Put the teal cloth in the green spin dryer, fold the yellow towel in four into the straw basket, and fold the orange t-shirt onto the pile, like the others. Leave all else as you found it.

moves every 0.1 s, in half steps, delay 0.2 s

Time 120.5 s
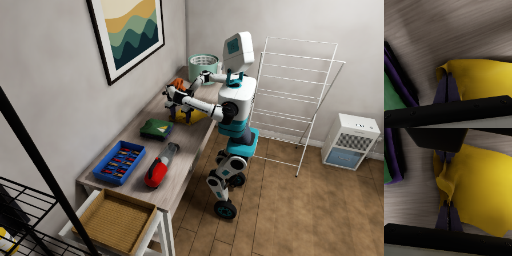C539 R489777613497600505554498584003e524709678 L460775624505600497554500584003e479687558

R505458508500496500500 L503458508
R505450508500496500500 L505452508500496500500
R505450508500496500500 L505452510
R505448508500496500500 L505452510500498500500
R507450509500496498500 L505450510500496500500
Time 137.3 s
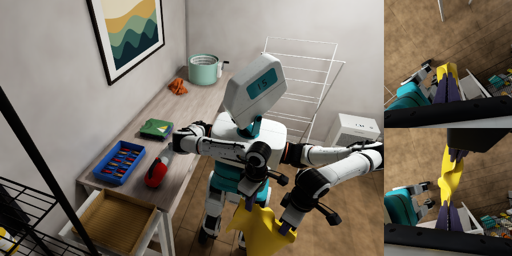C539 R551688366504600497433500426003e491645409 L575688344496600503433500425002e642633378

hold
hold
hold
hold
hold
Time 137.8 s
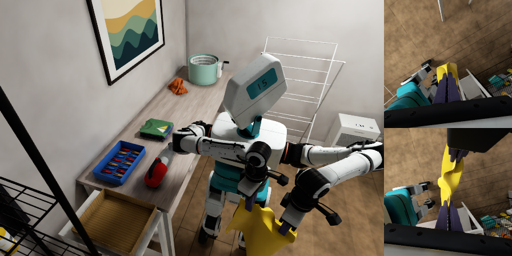C539 R551688366504600497433500426003e491645409 L575688344496600503433500425002e642633378

B502500496
B504500487
B508500475
B512500463
R496500500 L496500500 B515499451
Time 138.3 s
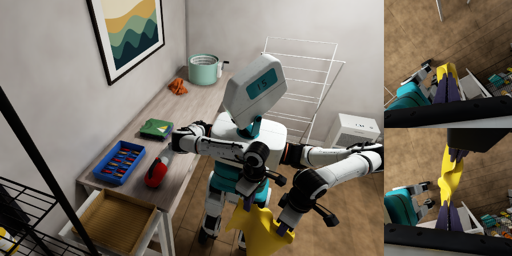C539 R547688365504600496430500428003e488645410 L570688342496600503431500428002e638633374

B518499441
L496500500 B520499434
R498500500 B522499429
B523498426
B523498424
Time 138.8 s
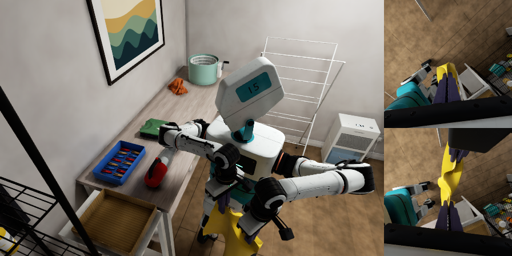C539 R521688363503600496416500446003e474646421 L538688336497600504416500445002e611633351

R498500502500502500500 L498500502 B523498425
B522499428
B520499434
B518499441
B515499450
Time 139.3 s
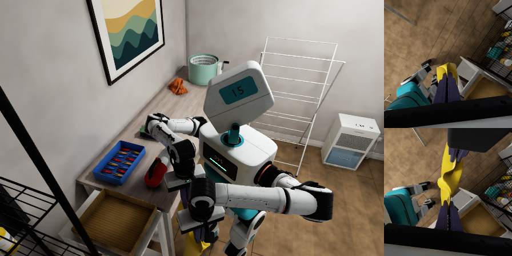C539 R486688370502600495404501474003e459646438 L495688339499600505404500472002e573633333

R502498500 L502500500 B512499461
B508500473
R504500498 L504498498 B504500486
hold
L504500498 B500500499
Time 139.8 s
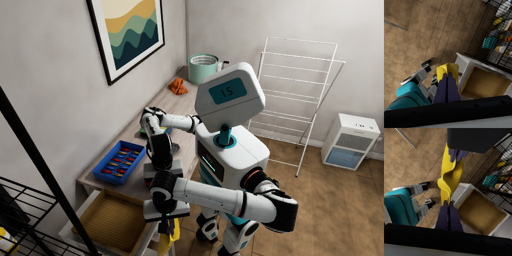C539 R475688375502600495401501484003e455646447 L480688343500600505401500483002e554633328

B501500498
B502500496
L498500500 B502500494
B502500492
B503500491
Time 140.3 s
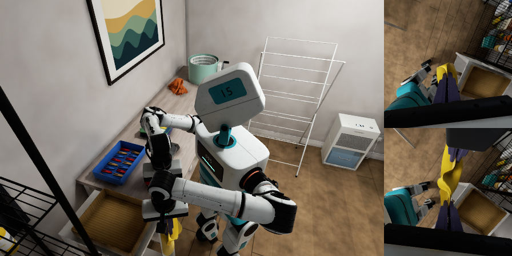C539 R474688376501600495401500485003e455646448 L479688344499600505401500484002e552633328

B503500490
B504500488
B504500487
B504500487
B504500486
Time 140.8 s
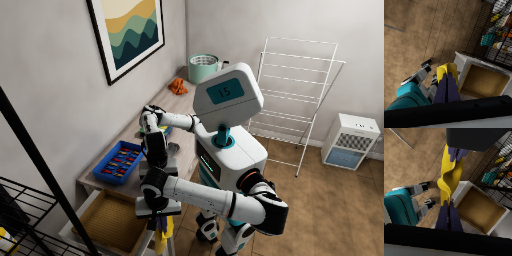C539 R469688378501600495401500490003e453646451 L472688346499600505401500489002e546633327

B505500485
B505500484
B505500483
B505500483
B505500483
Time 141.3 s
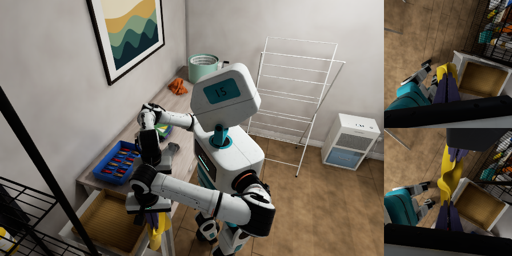C539 R464688381501600495400500495003e452646455 L465688349500600505400500494002e537633326

B505500482
B506500482
B506500483
B505500483
B505500483
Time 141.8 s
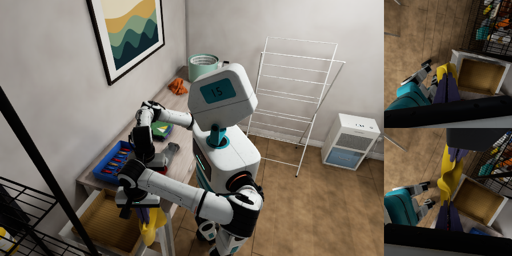C539 R457688386500600495400500502003e450646460 L457688353500600505400500501002e527633326

R502498500 B505500483
B505500484
B505500485
B504499486
B504499487
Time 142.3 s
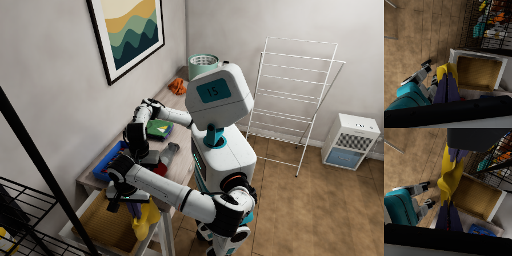C539 R451688391500600495400500509003e449645465 L449688358500600505400500507002e517633326

B504500488
B503501489
B503500490
B503500491
B502500493
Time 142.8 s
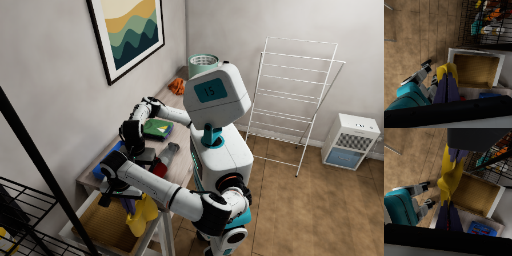C539 R448688394500600495401500513003e449645468 L444688361501600505401500511002e511633327

B501500494
B501500496
B501500498
hold
hold
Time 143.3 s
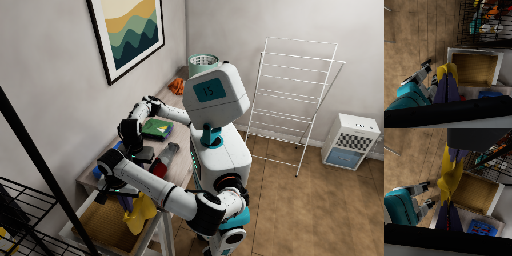C539 R447688395500600495401500514003e449645470 L442688363501600505401500513002e508633327

hold
hold
hold
hold
hold
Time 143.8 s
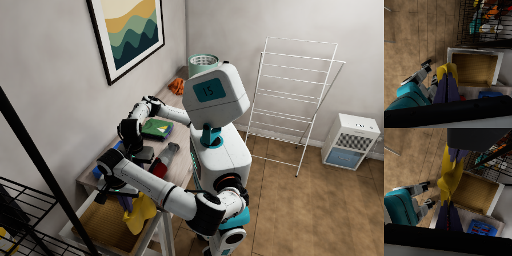C539 R446688395500600495401500514003e449645470 L442688363501600505401500513002e508633327

hold
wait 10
R498504502500502500500 L498504502500502500500
R498508506498504500500 L494508506498504500500
R493512510498508500500 L485514511496508500500
R491516513496510502500 L481516517496510502500
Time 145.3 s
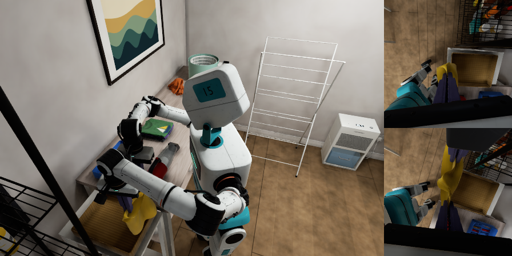C539 R446689396499600494401500516003e448646471 L441689364501600504401500515002e507633327

R491520513496510502500 L479520519496512502500
R491522515496512502500 L479522519496512502500
R491522515496512500500 L479522517494512502500
R491522515496512500500 L479522517494512504500
R491522513496510502500 L479522517496512504500
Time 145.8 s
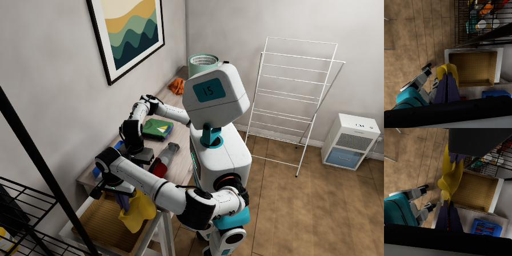C539 R444694399498600491403500526003e445648478 L436694368500600500403500525002e501634332

R491524511496510502500 L481524515496510502500
R493530510498508502500 L485530511496508502500
R493534508498504504500 L487534507496504504500
R494536504 L492536503496502506500
R494536502498500504500e493510516 L494538502496500506500
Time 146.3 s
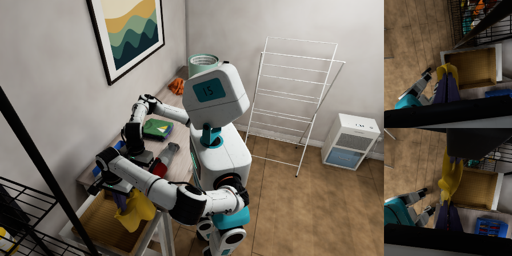C539 R442702402495599488406499533003e442652484 L431702372498600496406499533002e496635334

R492538501496500504500e493512516 L494540502496500506500
R494538504496500506500e493514516 L494540502496500506500
R494538504e493516514 L494538504
R492536503498500504500 L492536501498500504500
R486532505498500506500 L486534503498500506500
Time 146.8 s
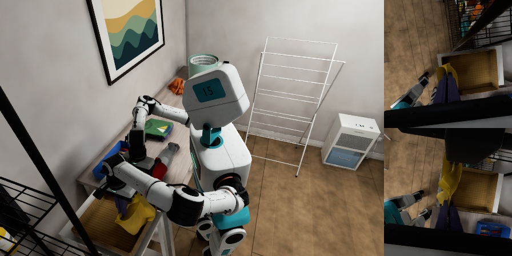C539 R440712403491598485406496533003e440656487 L429712373493599492406496533002e494637334

R481528507498500506500 L479530507497500508500
R475524510498500506500 L473524510498500506500
R467520512500500506500 L467522510500500506500
R465518512502500506500 L465520512499500508500
R465518512502500506500 L465518510499500508500
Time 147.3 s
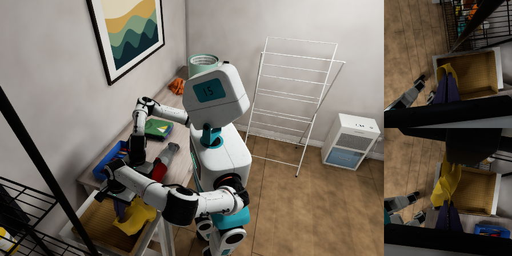C539 R434720405486598484406492533003e438660491 L423720375488599491406492533002e490639336

R467518512499500508500 L465520510499500508500
R465518514499500508500 L465520512499500508500e481506519
R465518514500500506500 L465520512500500506500e481506519
R467518512500500506500 L465518512502500506500e481510517
R467520512500500506500 L465520510501500508500
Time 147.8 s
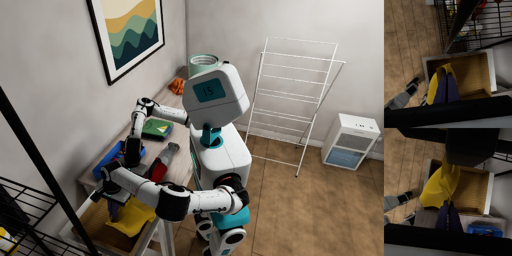C539 R424725408480597484406486532003e437663494 L414725378482598491407486533002e485641341

R467520512502500506500 L467522510499500508500
R469520510502500506500 L469524510
R471524510 L469526508500500504500
R473526510500500504500e497510508 L471528508
R473526510e499506512 L471528508502500504500
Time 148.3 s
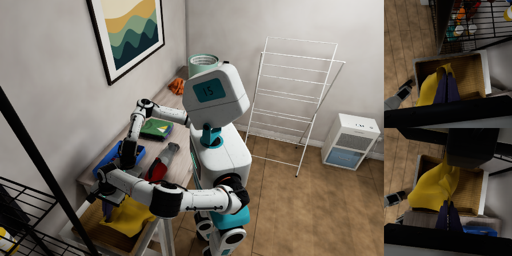C539 R416731411476596485407482532003e436666496 L405731381478597491407482533002e479646345

R473526510 L473526508
R475524508500500502500 L475524508500500504500
R481518507 L479518507
R488510505 L488512503
R494504504500500502500 L494506502
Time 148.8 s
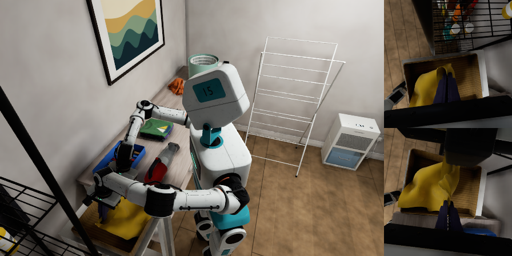C539 R409738414475596485407480532003e436669498 L398738383476597492408480533002e474651348

R500500500
hold
hold
hold
hold
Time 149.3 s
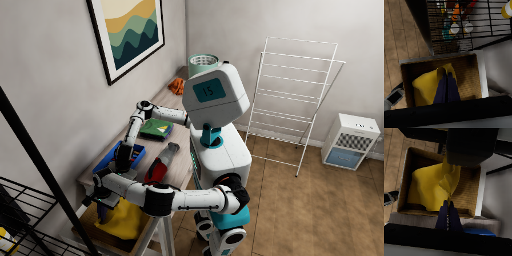C539 R408739414474595485408480532003e435670498 L398739384476597492408479533002e474651349

hold
R502494500 L502496498
R506488498 L506488496
R512478497 L512478495
R518470495500500498500 L517468493498498498500
R522462496 L521462491
R523460494498500498500 L521460489498500498500
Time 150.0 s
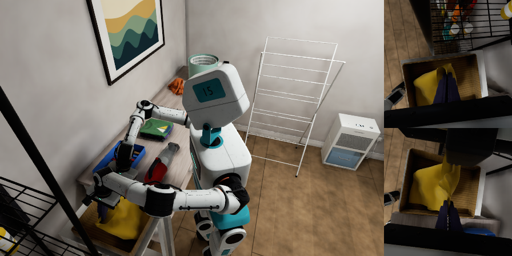C539 R411735413474596485407480532003e436668498 L400734383476597492408480532002e476648347

R523458494498500496500 L523458490498500496500
R524458494 L523456490
R524458494500500498500 L523456492498500498500
R525458492498500498500 L523456490498500498500
R523458494e508474495 L523458490498500496500
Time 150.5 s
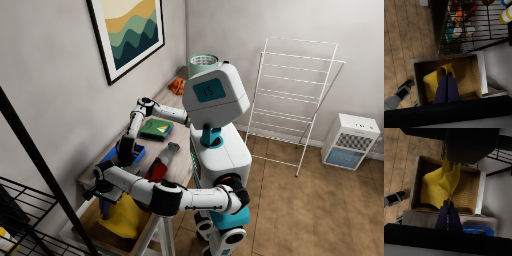C539 R416725412477596484407482532003e437663497 L406723381478597491407482532002e482642344

R523458494500500496500e509474493 L523458492498500496500
R524460494500500496500e509478493 L523456490
R525460492498500498500 L523458490498500496500
R527460492498500496500 L525458490
R527460490498500496500 L527460490496500496500
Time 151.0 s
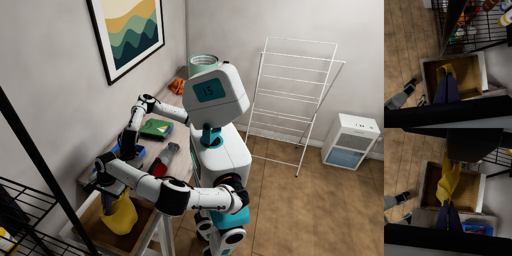C539 R424712409479596483407485532003e439656495 L413710378481598490407485533002e487638342

R527464490498500496500 L527460488496500496500
R527462490498500496500 L527460488498500496500
R527462490498500496500 L527460488498498494500
R529464488498500496500 L529462488
R531468488498500494500 L531466488496500496500
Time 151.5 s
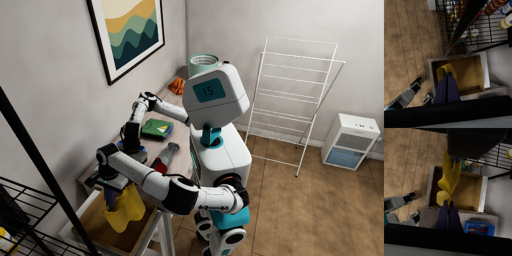C539 R431702406483597482406490532003e441652492 L420699375485598489406490532002e493634341

R535474488 L535472486496500494500
R539484487498500496500e509482489 L539482485e525486490
R543492483498500496500 L541492483498500496500e529488484
R547496481498500494500 L545498483498500496500
R547500481498500496500 L547500481498500494500
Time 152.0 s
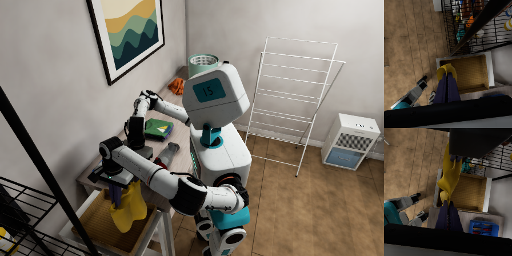C539 R441696403487597481406494533003e444648488 L430693371489598487406494532002e500630337

R547500483498500496500 L547500481
R547500483498500496500 L547500481498500496500
R545502483498500496500 L545504483498500496500
R541508485498500496500 L541508485498500494500
R531518488498500496500 L531518488
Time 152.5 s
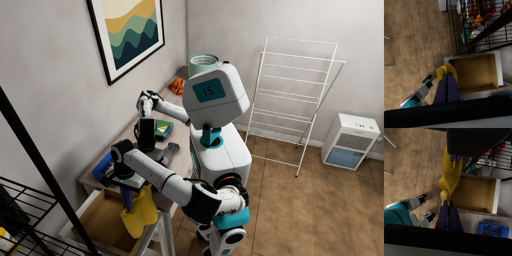C539 R452696398490597480406497533003e445646483 L442693367492599486406497533002e508630330

R523530492 L521530491
R512540497 L512540495
R506546498e492512501 L506546496
R504548498e492514501 L504550498
R504548500e492516499 L502550498
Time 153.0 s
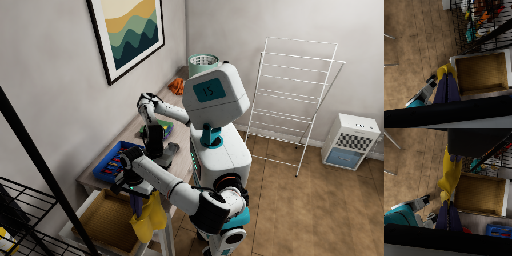C539 R459704396492597479406499533003e444649481 L448700364494599485405499533002e510632326

R504546500 L502546498
R502538498 L502538498
R502528500 L502528500e496500502
R502518500 L502518500
L502508500
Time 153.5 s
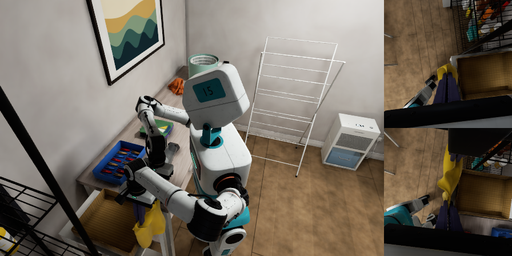C539 R460716395492597479406499533003e442653481 L449712364494599486405499533002e509635324

hold
R500500500
hold
hold
hold
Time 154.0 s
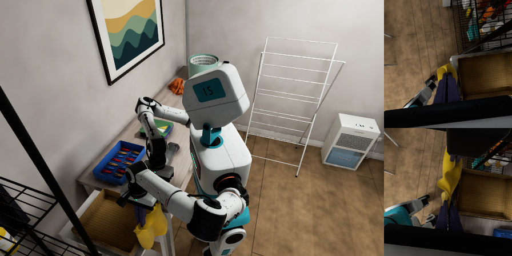C539 R460717395492597479406499533003e442653481 L449714364494599486405499533002e509635324

hold
hold
L500500500498500498500
hold
hold
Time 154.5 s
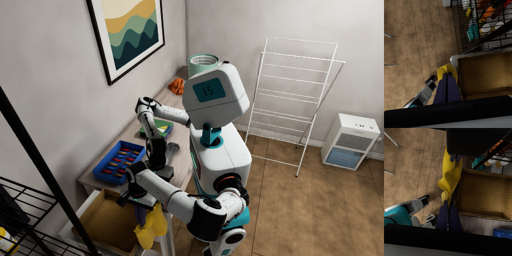C539 R460717395492597479406499533003e442653481 L449714364494599485405499533002e508635325

R498500502 L496500500
R492500503 L490502501500500502500
R479502509 L477502506
R467504512500500502500 L467502512500500502500
R459504515502502504500 L461504513502500504500
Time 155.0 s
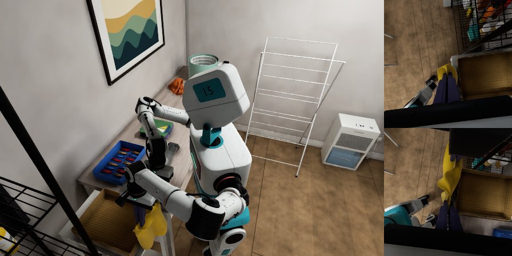C539 R459717396492597479405499533003e441654482 L448714364494599485405499533002e506635326

R457504515 L457506515
R459506513502500504500 L457506515502500504500
R457506515 L455506515500502504500
R457508515502500504500 L457508515500502506500
R457510515502500506500e499502518 L457512513502500506500
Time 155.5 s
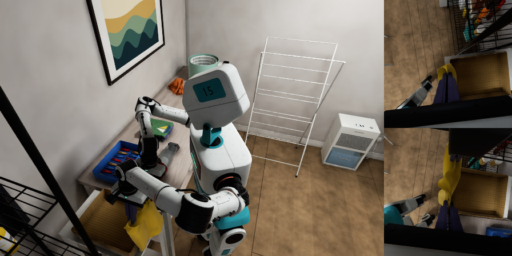C539 R448719400489597480406496533003e439657487 L437715368492599486405497533002e498636331

R459512515501500508500e499500516 L457514513504500506500
R459512515502500506500e497504516 L457514513502500506500
R457514515502500506500 L459514513501500508500
R457516515502500506500 L457514515501500508500
R459516515502500506500 L459516513501500508500
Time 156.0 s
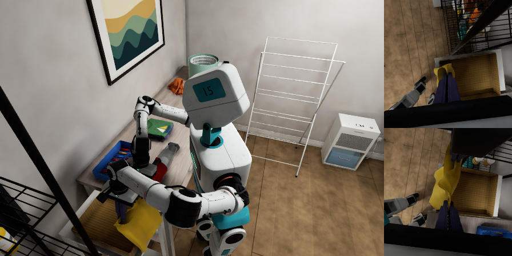C539 R436722404484597482406491533003e439658491 L425719372487598488406492533002e491638335

R461518513502502506500 L459518513502500506500
R463520513502502506500 L461522511502500506500
R463522513502500506500 L461524511502500506500
R463522513502500506500 L463526511501500508500
R465522512502500506500 L465528512501500508500
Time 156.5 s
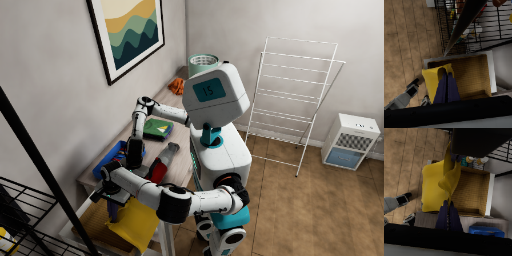C539 R425727408479596484407485533003e437662494 L414724376482598490407486533002e485642339

R465524512501500508500 L465528512502500506500
R465526514501500508500 L465528512502500506500
R465526514502500506500 L463528511502500506500
R467526512502500506500e500504506 L465530510502500506500
R469528510502500506500e500504504 L467530510502500506500
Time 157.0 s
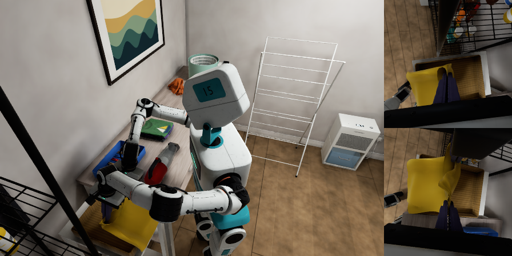C539 R414735411473595485408479532003e436665496 L404732380476597492408480532002e479647343

R471530510502500504500e498510504 L469532508501500508500
R471532512502500504500e496516502 L471534510
R471532510502500506500e496518502 L471534510502500506500
R471530510502500506500 L469534510502500506500
R471530510502500506500 L469532508502500506500
